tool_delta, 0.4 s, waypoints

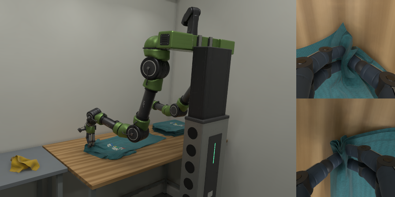R -17 593 2089, 0 100 0, 83 0 -56, 2, tips 0 -13 145, 12 7 146, -12 7 146. L -362 594 1594, 0 100 0, -57 0 82, 0, tips 0 9 145, 12 -8 146, -12 -9 146. Base. Camera 1449, 1 16 99, 100 -5 0

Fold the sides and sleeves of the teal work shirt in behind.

R495524452501500502498t500532481i500475487m500475486 L501487452499500501501t500469480i500525486m500525487 B500500500
